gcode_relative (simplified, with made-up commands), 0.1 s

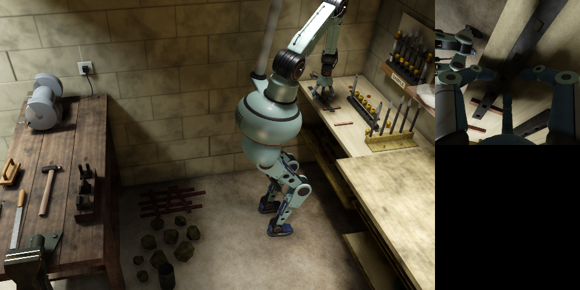R 303 253 714, 0 -4 -100, 100 5 0, 49, tips 0 -33 134, 28 16 133, -28 16 134. Base. Camera -709 -1612 1963, 16 77 -62, 98 -20 0

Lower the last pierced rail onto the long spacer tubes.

G91 G1 X-0.3 Y-0.5 Z-1.9 A0.0 B0.0 C0.0 S49.4
